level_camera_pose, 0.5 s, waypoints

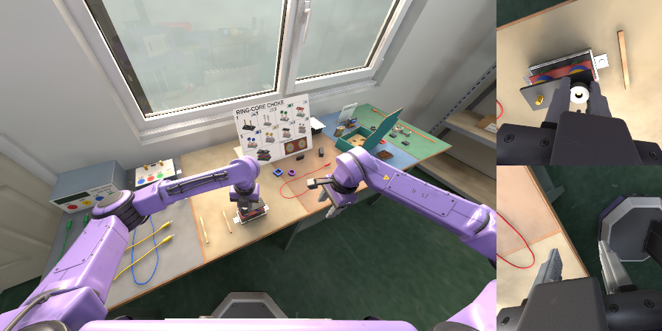R 268 511 283, 0 100 0, 18 0 -98, 51. L -12 562 311, 0 100 1, -100 0 6, 25. Base. Head 0 47. Camera 1394, 0 73 68, 100 0 0
R567628321500600500518500402051 L497641328500600501400500506025 B500500500 E500500

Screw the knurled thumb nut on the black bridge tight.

L497641328500600501475499597000 B500500501 E501500
